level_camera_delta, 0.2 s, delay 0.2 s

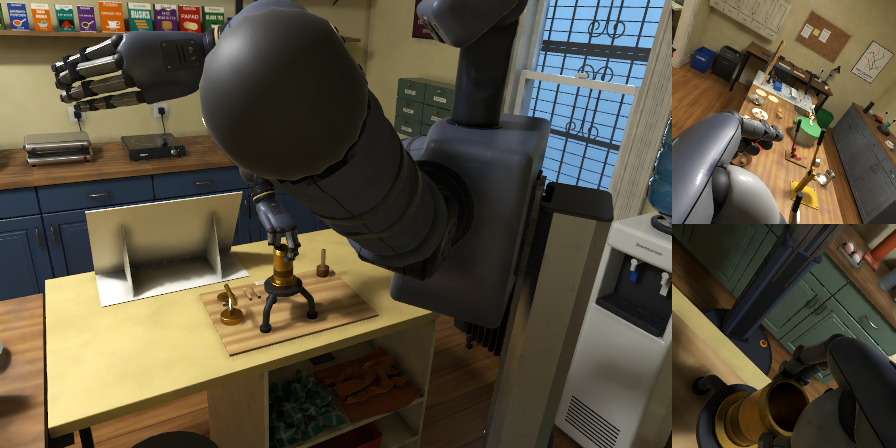R -109 562 1116, 0 100 0, 65 0 -76, 41, tips 15 19 124, 24 75 125, 6 75 125, -10 43 56, -22 42 51. L -270 79 622, -76 37 53, 60 9 79, 96, tips 15 12 123, 21 -106 124, 4 -106 125, -13 -107 122, -28 -104 102. Base. Camera 760, 2 39 92, 100 -4 0

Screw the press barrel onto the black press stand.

R500499500500524500485t502529492i499486498m500485495r500500500l500500500 L500500499 B500500500
